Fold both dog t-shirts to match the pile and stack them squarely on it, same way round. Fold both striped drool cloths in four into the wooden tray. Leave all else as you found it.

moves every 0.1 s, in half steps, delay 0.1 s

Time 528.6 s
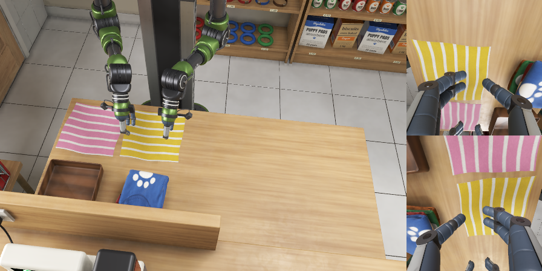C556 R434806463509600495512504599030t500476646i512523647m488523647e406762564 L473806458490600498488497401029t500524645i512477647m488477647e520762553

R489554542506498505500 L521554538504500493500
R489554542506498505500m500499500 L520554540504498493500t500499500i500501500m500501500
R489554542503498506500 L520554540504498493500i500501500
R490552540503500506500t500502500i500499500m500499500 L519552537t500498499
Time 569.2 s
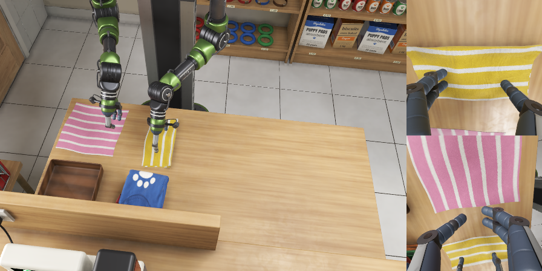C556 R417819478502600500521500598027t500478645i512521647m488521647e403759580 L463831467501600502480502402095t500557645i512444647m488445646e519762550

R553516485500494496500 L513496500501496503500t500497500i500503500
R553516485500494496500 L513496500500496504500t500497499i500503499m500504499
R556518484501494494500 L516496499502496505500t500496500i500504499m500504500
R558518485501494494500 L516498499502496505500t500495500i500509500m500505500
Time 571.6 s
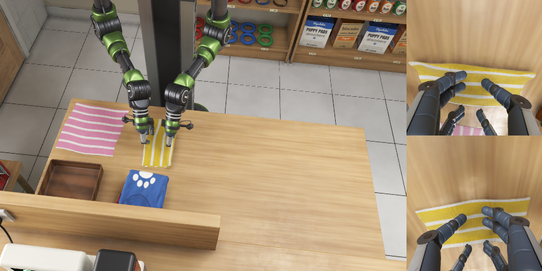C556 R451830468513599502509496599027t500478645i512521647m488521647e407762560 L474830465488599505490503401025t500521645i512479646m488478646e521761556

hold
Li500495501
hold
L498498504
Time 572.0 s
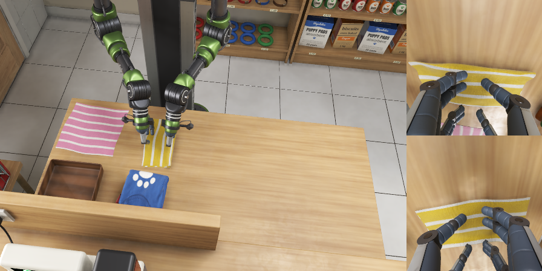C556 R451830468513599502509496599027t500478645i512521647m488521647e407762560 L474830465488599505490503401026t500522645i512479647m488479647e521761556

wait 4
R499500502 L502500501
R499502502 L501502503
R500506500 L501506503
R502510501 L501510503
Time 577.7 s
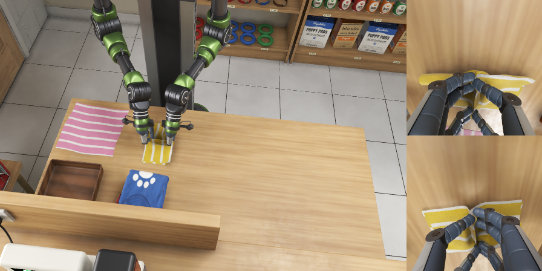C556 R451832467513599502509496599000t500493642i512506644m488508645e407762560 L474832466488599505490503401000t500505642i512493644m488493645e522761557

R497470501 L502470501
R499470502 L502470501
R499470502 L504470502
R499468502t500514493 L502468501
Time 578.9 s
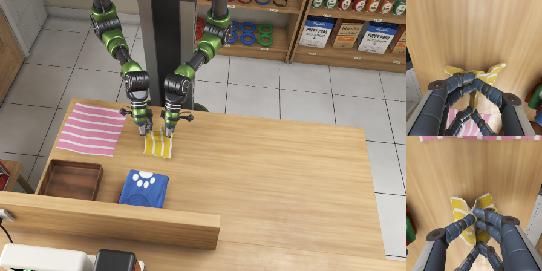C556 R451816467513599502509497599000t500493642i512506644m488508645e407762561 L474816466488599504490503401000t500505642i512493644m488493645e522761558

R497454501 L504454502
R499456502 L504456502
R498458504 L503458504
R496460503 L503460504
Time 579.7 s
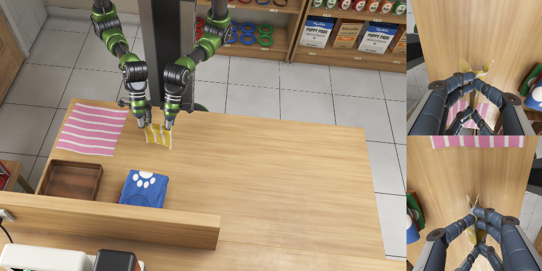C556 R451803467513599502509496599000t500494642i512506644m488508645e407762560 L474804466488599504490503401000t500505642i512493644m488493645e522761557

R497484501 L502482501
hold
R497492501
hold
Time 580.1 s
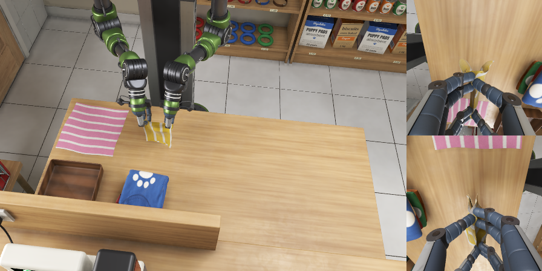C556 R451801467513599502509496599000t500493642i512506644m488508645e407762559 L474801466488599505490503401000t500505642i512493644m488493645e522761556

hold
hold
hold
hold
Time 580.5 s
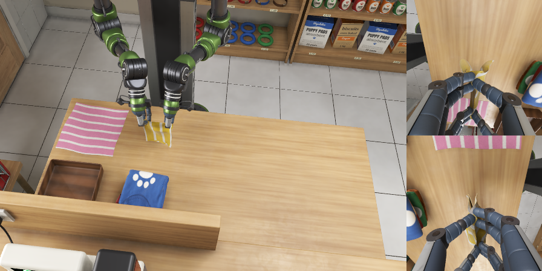C556 R451800467513599502509496599000t500493642i512506644m488508645e407762559 L474801466488599505490503401000t500505642i512493644m488493645e522761556

hold
hold
hold
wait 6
B499499500
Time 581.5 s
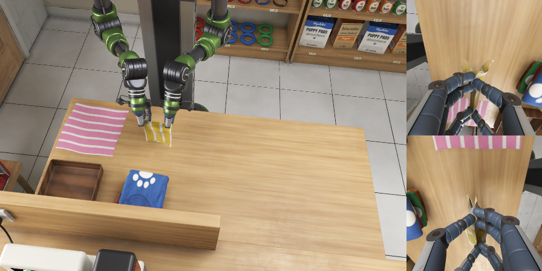C556 R451800467513599502509496599000t500493642i512506644m488508645e407762559 L474801466488599505490503401000t500505642i512493644m488493645e522761556

B492494499
B481485497
B469475496
R491496513 B462470495
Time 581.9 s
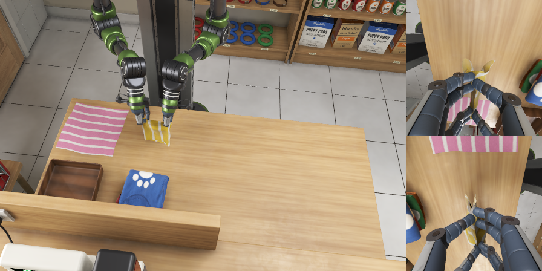C556 R448801471512599503510496599000t500493642i512506644m488508645e405762563 L471801470488599505489504401000t500505642i512493644m488493645e519761559

B463471495
B471478496
L507502495 B485488498
B497492499
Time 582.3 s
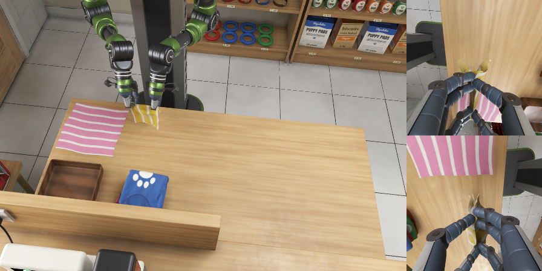C556 R435800490513599501511497599000t500493642i512506644m488508645e395762579 L458800488489599504488503401000t500505642i512493644m488493645e510761574

B504484498
B505468495
B504453493
B503443491
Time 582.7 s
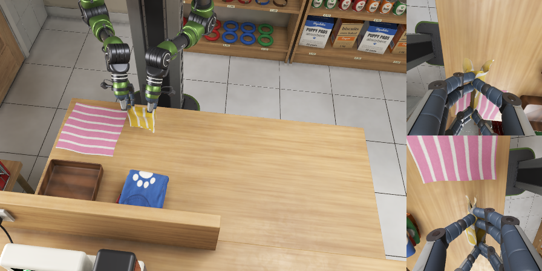C556 R430801486512599503512496599000t500493642i512506644m488508645e388762580 L453801484487599505487504401000t500505642i512493644m488493645e502761575

B503438490
B503438490
B504444491
B504454493
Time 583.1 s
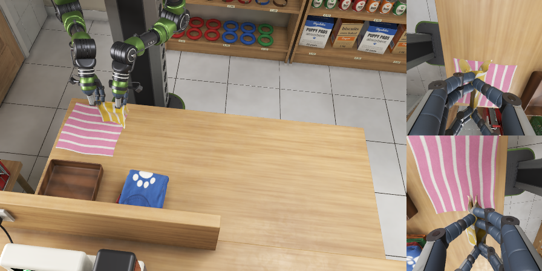C556 R398800491513599502515496599000t500493642i512506644m488508645e364762584 L421800488489599505485503401000t500505642i512493644m488493645e478761575

B503467495
B501481497
hold
hold
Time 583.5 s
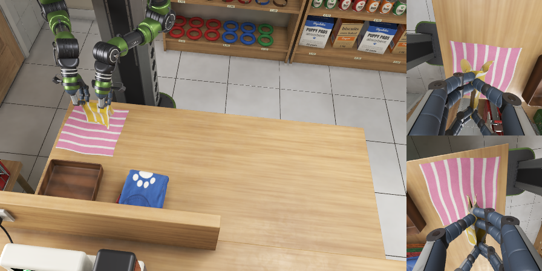C556 R385801491513599502516496599000t500493642i512506644m488508645e349762585 L408801488489599505483504401000t500505642i512493644m488493645e463761575

hold
hold
hold
hold
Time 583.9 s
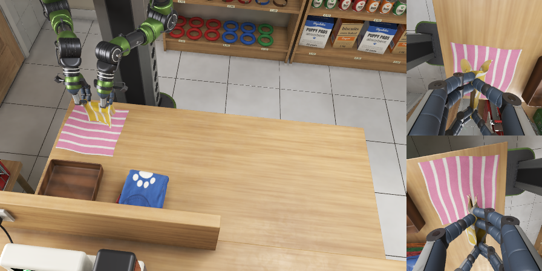C556 R387801491513599502516496599000t500493642i512506644m488508645e349762586 L410801488488599505483503401000t500505642i512493644m488493645e463761575

hold
hold
hold
hold
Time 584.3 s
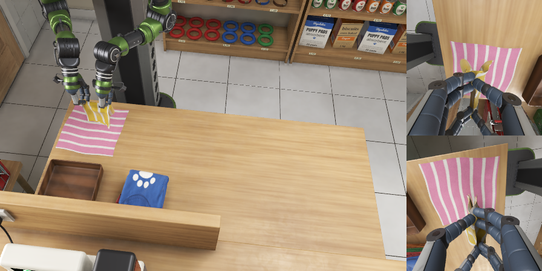C556 R386801491513599502516496599000t500493642i512506644m488508645e349762586 L409800488489599505483503401000t500505642i512493644m488493645e463761575

hold
R497498501
hold
hold
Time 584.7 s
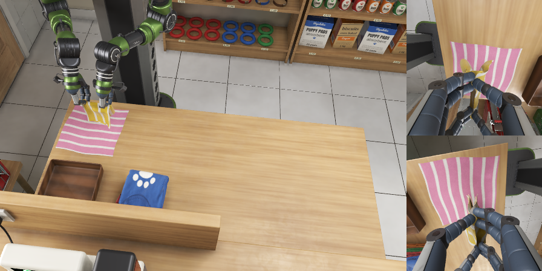C556 R386801491513599502516496599000t500493642i512506644m488508645e349762586 L409801488489599505483503401000t500505642i512493644m488493645e463761575

R501498503 L501498503
hold
hold
Re501508498 Le499508497
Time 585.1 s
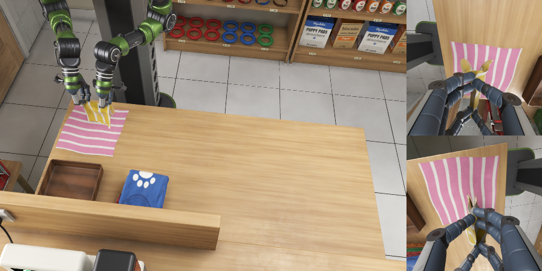C556 R386800491513599502516496599000t500493642i512506644m488508645e349762586 L409801489489599505483503401000t500505642i512493644m488493645e463761575

Ri500489495e502518496 Le497518496
R497496501e504530493 L500496500e495532493
Re505540491 Le494540490
Re505546487 Le493548487
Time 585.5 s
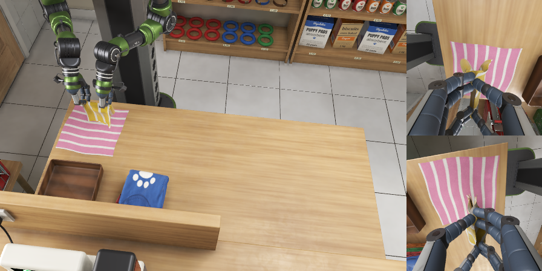C556 R386801491513599502516496599000t500493642i512506644m488508645e349764585 L409801488489599505483503401000t500505642i512493644m488493645e462763575

Re506550485 Le491552486
R499498502e507552483 L501498503e491554486
Re507550483 Le490552485
Re506544485 Le491546486
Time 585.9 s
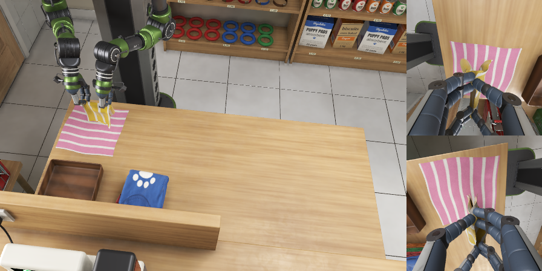C556 R386801491513599501516496599000t500493642i512506644m488508645e350771583 L409801488489599505483503401000t500505642i512493644m488493645e461771573

R499498502e505536487 L502498501e493538487
Re503526490 Le494526490
hold
hold
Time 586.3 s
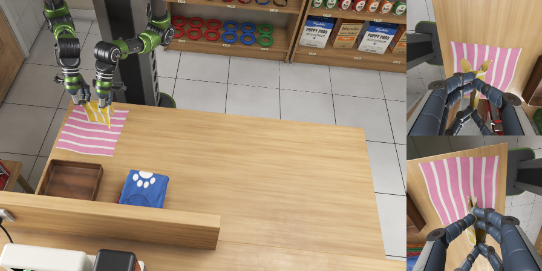C556 R386801491513599501516496599000t500493642i512506644m488508645e351777581 L409801488489599505483503401000t500505642i512493644m488493645e460777571

hold
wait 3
R498498499 L501498498
R497496494 L498496495
R494494486498500499500 L498494487497500501500
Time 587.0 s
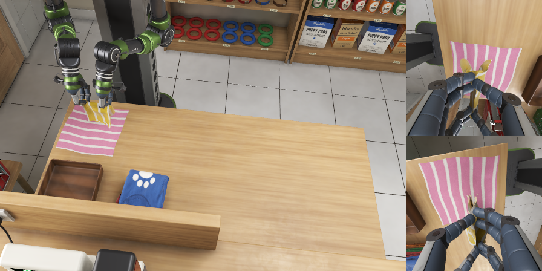C556 R386800491513599502516496599000t500493642i512506644m488508645e351778581 L409800488489599505483503401000t500505642i512493644m488493645e460778571

R492492477497500501500 L495492479
R490488468496500500500 L492490469496498500500
R487486459495500502500 L489486460496498500500
R485484451495500502500 L488484453495498502500
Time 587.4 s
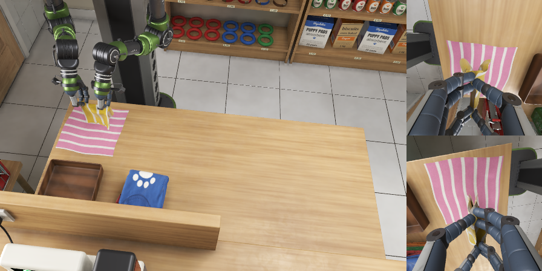C556 R385799487513599500516498599000t500493642i512506644m488508645e351778579 L408799485488599504484502401000t500505642i512493644m488493645e458778568

R483482446493500501500 L488482446493498501500
R482480441493500501500 L486482441493498501500
R480478435492500503500 L484480435491498500500
R479480432492500503500 L482480432490498502500
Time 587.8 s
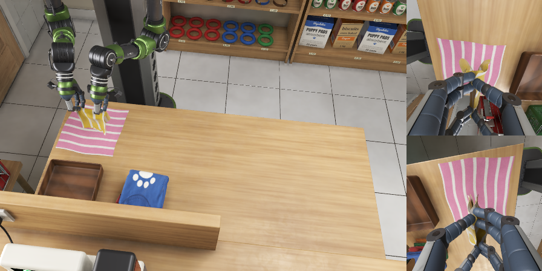C556 R383797479512599497516501599000t500493642i512506644m488508645e353777573 L406797476488599501485499401000t500505642i512493644m488493645e455778562

R479480428490500502500 L483480430490498502500
R477480427490500502500 L482480427490498502500
R478480425488500501500 L482480427490498502500
R478482425488500501500 L482482427490498502500
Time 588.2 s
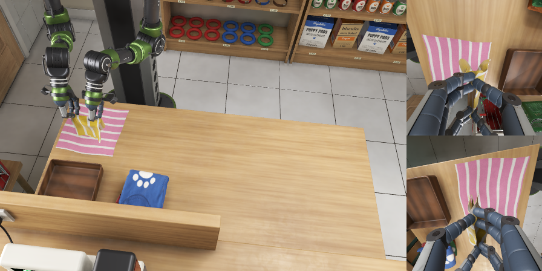C556 R380794468512599493516505599000t500493642i512506644m488508645e355776566 L403794465487599496485494401000t500505642i512493644m488493645e451777555

R479484428487500502500 L484484428490498502500
R481486429487500502500 L484486431488498501500
R482488432487502502500 L486488432487498502500
R483490434487502502500 L487490434487498502500
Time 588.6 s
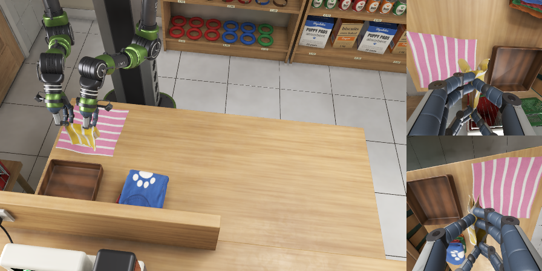C556 R377792457511599487516511598000t500493642i512506644m488508645e355774559 L400792454487599491486489401000t500505642i512493644m488493645e447775547

R484492435487502502500 L489492435486498501500
R484494435485502503500 L488494433485498503500
R484494431483502502500 L488496433483496502500
R484494428480502503500 L487496430480496503500
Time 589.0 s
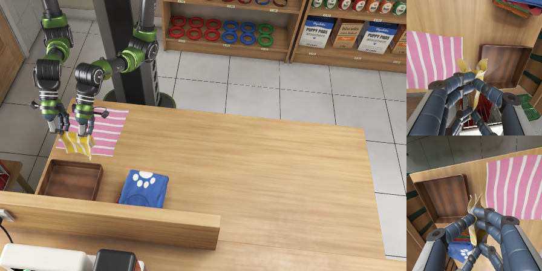C556 R375791446510598481516517597000t500493642i512506644m488508645e356772553 L398791444485598484487483402000t500505642i512493644m488493645e445773542

R483494425478502502500 L488496428478496502500
R485496426478502504500 L489496426478498502500
R485496426478504504500 L489494426476498503500
R484496428476504503500 L489496426476498503500
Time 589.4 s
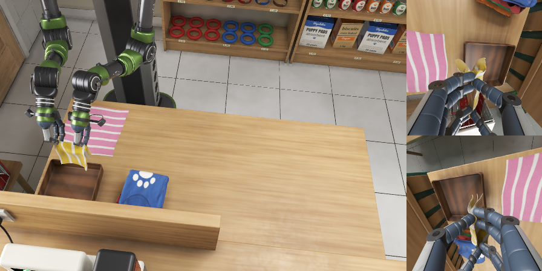C556 R373791435508595471517527595000t500493642i512506644m488508645e356770549 L396791433484595474489473404000t500505642i512493644m488493645e443772537

R484496428476504503500 L488496428476496503500
R484496431476504503500 L490496429476496503500
R486496432476502503500 L491496432476496503500
R487496434478502504500 L492496435478498504500
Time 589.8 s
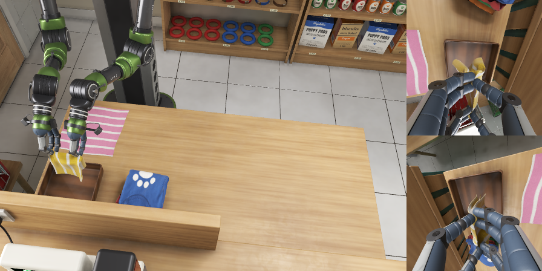C556 R371791423506591460518538591000t500493642i512506644m488508645e356768545 L394791421483591463491461408000t500505642i512493644m488493645e441770534

R488496437478502504500 L491498439478498504500
R489496444479502505500 L493498444480498503500
R490498450480504503500 L496498448480498503500
R491498452483502502500 L496498452483498502500
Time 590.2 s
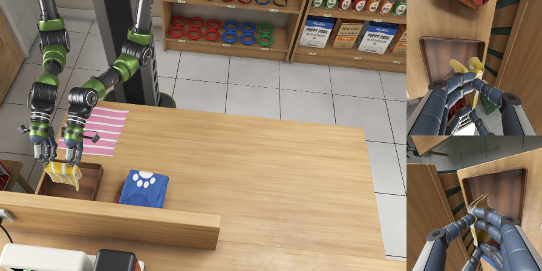C556 R370790413504587450518548586000t500493642i512506644m488508645e356766541 L392791411482587453493451413000t500505642i512493644m488493645e440768530

R492500455483502502500 L496500455483498502500
R493500458485502503500 L497500458485498503500
R492502460485502503500 L498504461486498501500
R494504461486502501500 L498504461486498501500
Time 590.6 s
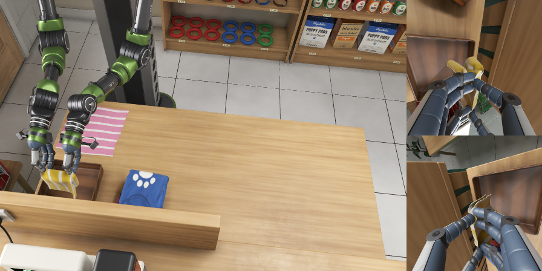C556 R369791406502582443518555581000t500493642i512506644m488507645e357765538 L391791404481582446494444417000t500505642i512493644m488493645e439767527

R494506461486502501500 L498506461486498501500
R494506461486502501500 L498506461486496501500
R493508462485502503500 L498508461486498501500
R492508464485502503500 L499508463486498501500
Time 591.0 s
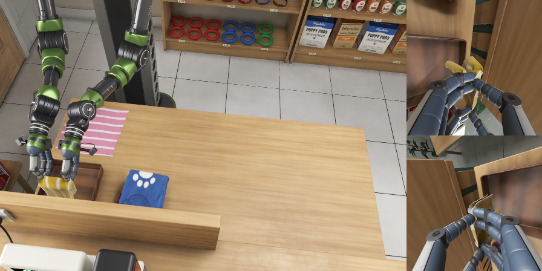C556 R368792400501578438519561577000t500493642i512506644m488507645e357762534 L391792398482578440496439421000t500505642i512493644m488493645e438765524

R494508465486502501500 L500510466487498502500
R493508469487502502500 L501510469487498502500
R493508471488502501500 L500508470489498503500
R493506474490502502500 L501508473490498502500
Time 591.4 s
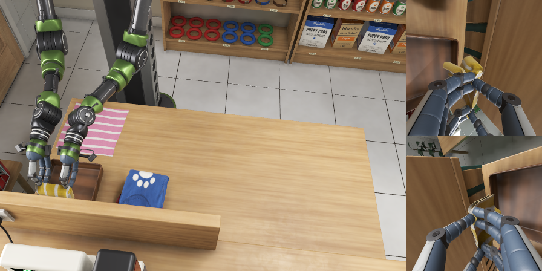C556 R368793394500574432519567572000t500493642i512506644m488507645e358760531 L390794392481574435497433426000t500505642i512493644m488493645e437763521

R494508477490502502500 L500508478490498502500
R495504479 L501506480
R497504485493500501500 L501504485493500501500
R496502491 L501502489
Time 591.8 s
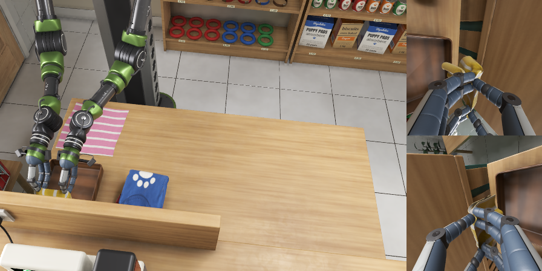C556 R367795390499571429519570569000t500493642i512506644m488507645e358757528 L389795388481570431498430429000t500505642i512493644m488493645e436761518

R496500495 L504502493
R496498498 L502498496497500501500
hold
hold
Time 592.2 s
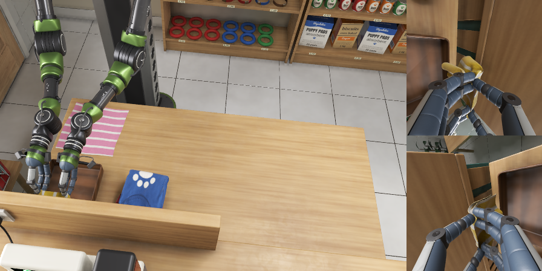C556 R367796389499569428518571568000t500493642i512506644m488507645e358756526 L389796387481569430498429430000t500505642i512493644m488493645e435760517

L504496502
hold
hold
hold
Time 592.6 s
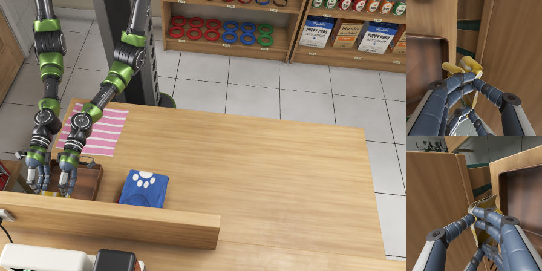C556 R367796389499569428518571568000t500493642i512506644m488507645e358756526 L389796387481569430498429430000t500505642i512493644m488493645e435760517

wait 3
R497496501500502500500 L503496499
R496496498 L502496496
R496496495499504502500 L503496490500502500500
R496498491 L503498486
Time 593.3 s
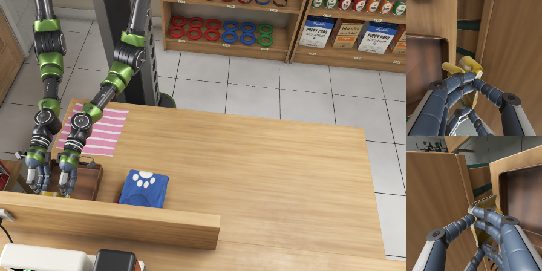C556 R367796388499569428519571568000t500493642i512506644m488507645e358756526 L389796386481569430498429430000t500505642i512493644m488493645e435760517

R497498489498506499500 L502498479500504500500
R497498485498506499500 L501498476500504500500
R495498484500506500500 L501496473500504500500
R495498484500506500500 L501496473500506500500
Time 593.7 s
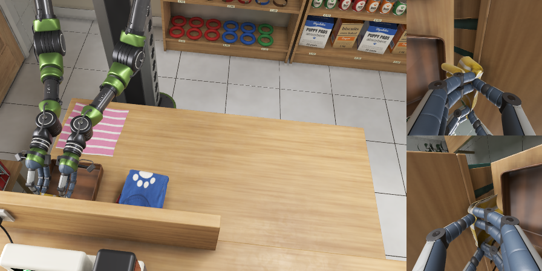C556 R367796386497569428520571567000t500493642i512506644m488507645e359753523 L389796383479569430497429430000t500505642i512493644m488493645e435758514

R495496484500506500500 L500498475
R496496486500506500500 L500498478500504500500
R497494489 L502498483500504500500
L504496488
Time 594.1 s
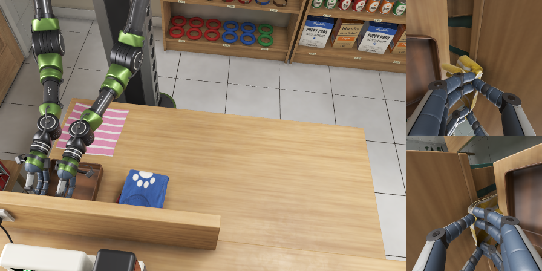C556 R367796383495569428522571567000t500493642i512506644m488507645e360749519 L388796379478569431495429430000t500505642i512493644m488493645e434754509

R496494498
R496496503500502500500
hold
L503494504
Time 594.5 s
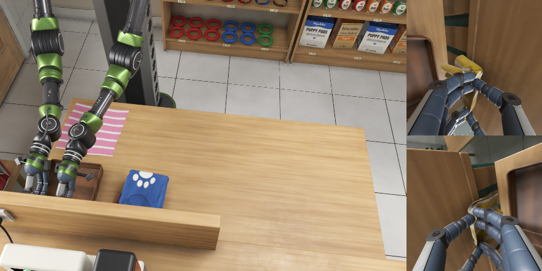C556 R367796382494569428522571567000t500493642i512506644m488507645e360747517 L388796377477569431494429430000t500505642i512493644m488493645e434752507

hold
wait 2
L503496504
R498506504e498506495 L503506504e500508496
R498522504e498522495 L503522504e500524496
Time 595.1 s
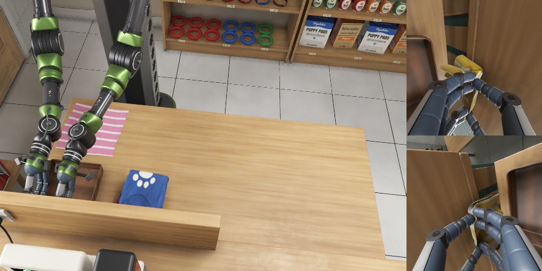C556 R367796382494569428523571567000t500493642i512506644m488507645e360747517 L388796377477569431494429430000t500505642i512493644m488493645e434752507

R498542504e498540495 L504542505e500542496
R496552503e498550495 L503552504e500552496
R496554503e500554496 L503554504e500556496
R495542504e499544497 L503542504e500544496
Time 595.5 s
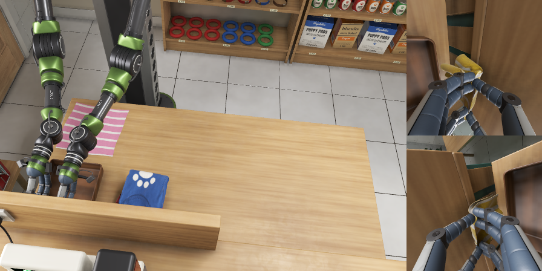C556 R367802382494569428523571567000t500493642i512506644m488507645e360752517 L388802377477569431494429430000t500505642i512493644m488493645e434757507

Re499526497 Le499526497
hold
R497498505
hold
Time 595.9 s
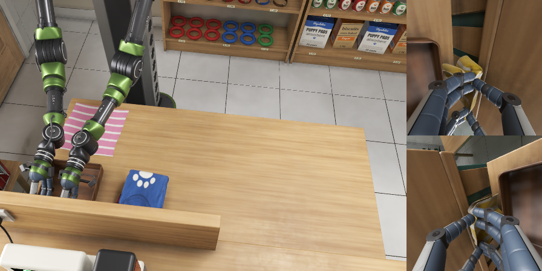C556 R367807382494569428523571567000t500493642i512506644m488507645e360758517 L388808377477569431494429430000t500505642i512493644m488493645e434763507

hold
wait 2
R497496505 L504496505
R498498508 L505498507
R498500512 L505500512
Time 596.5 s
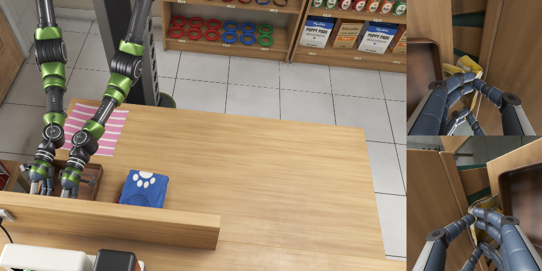C556 R367807382494569428523571567000t500493642i512506644m488507645e360758517 L388808377477569431494429430000t500505642i512493644m488493645e434763507

R497504514 L505502516
R497506519500498500500 L505506521500498500500
R498508521 L506506523
R499510524 L504508527500496500500
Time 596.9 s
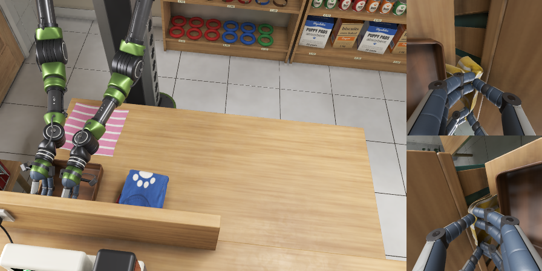C556 R367808383494569428523571567000t500493642i512506644m488507645e360760518 L389809378477569432494429430000t500505642i512493644m488493645e434764508

R498510526498498499500 L505510530
R499514529 L507512531
R499512529500498500500 L508514531
R500514530500498500500 L507514533500496500500
